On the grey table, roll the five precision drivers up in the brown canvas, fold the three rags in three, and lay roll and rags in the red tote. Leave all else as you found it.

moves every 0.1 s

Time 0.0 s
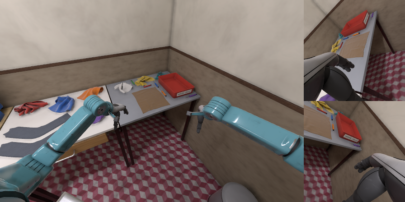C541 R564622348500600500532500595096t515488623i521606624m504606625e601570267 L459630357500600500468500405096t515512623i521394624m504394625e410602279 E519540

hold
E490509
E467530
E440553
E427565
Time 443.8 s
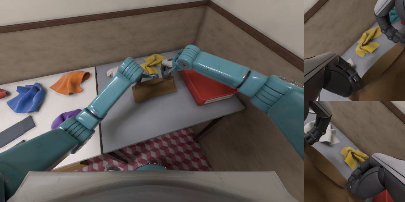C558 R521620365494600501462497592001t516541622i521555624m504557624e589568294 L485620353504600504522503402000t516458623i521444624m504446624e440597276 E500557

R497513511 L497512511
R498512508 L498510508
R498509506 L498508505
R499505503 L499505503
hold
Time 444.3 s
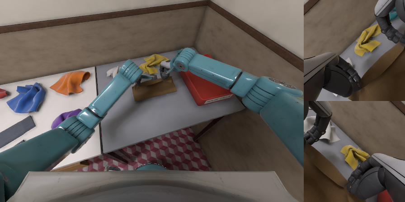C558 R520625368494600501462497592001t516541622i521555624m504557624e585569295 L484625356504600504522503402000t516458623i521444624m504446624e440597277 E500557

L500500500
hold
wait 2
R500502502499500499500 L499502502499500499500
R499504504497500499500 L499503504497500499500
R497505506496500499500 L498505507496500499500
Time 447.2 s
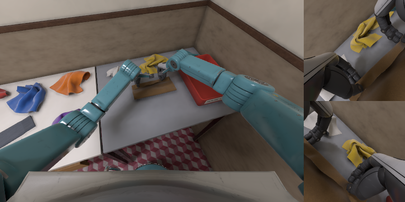C558 R517635375497600495462503592003t515539622i521556624m504558624e570570298 L482635363506600498522497402010t515465624i521440625m504440625e443594280 E500557

R500495501t500492502i500506501m500505501 L500495501t500503500i500498500m500498500
R500493501t500490501i500509501m500508501 L500493501t500507500i500494500m500494500
R500491500t500496500i500503500m500502500 L500490501t500501500i500499500m500499500
R500487499t500492500i500507500m500507500 L501487499t500506500i500494500m500494500
R501485497t500498500i500502500m500501500 L501486497t500501500i500499500m500499500
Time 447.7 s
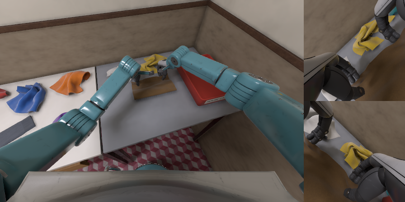C558 R517630375497600495462503592024t515528624i521566625m504566625e572568298 L482630363506600498522497402022t515471625i521435626m504435626e443593281 E500557

R502485494499500500500t500493500i500507500m500507500 L502485494t500507500i500494500m500494500
R503486492t500497500i500502500m500502500e515493501 L502485492t500501500i500499500m500499500
R504487490t500493500i500507500m500507500 L503487489t500507500i500494500m500494500
R504489487t500497500i500502500m500502500 L504489487t500501500i500499500m500499500
R504492486t500493500i500507500m500507500 L505492487t500506500i500494500m500494500e496502497
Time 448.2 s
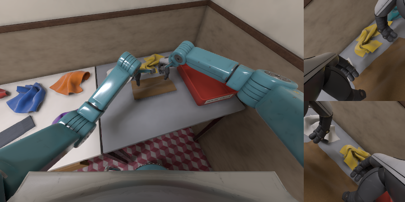C558 R519622370497600495462504592039t515520624i521574625m504574625e580566298 L483622358506600498522497402034t515478625i521429626m504429626e442594280 E500557

R504495487 L504495488t500507500i500493500m500493500e493500499
R502497492 L502498492m500493500e494499500
hold
R500500500
hold
Lt501499500i500501500m500501500
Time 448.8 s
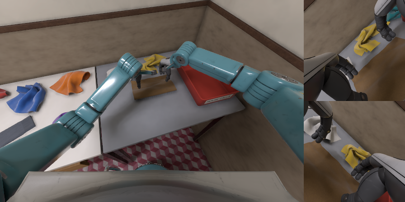C558 R520621367497600494462504592048t515515624i521579625m504579625e584566297 L484622355506600498522497402048t515484625i521422626m504422626e440594280 E500557

R500500498501499501500t500497500i500503500m500503500 L501500499t501503500i500497500m500497500
R501501496t500499500i500500501m500500501 L502500496501501500500t501500500i500501500m500501500
R502502493502500501500t500494500i500505500m500505500 L504501493502501500500t500505500i500495500m500495500
R502502491503499501500t500499500i500499500m500501500 L504502491503501500500t499500500i500499500m500499500
R502504490503499502500t500495500i500505499m500505499 L505504490503501500500t500506500i500494500m500494500
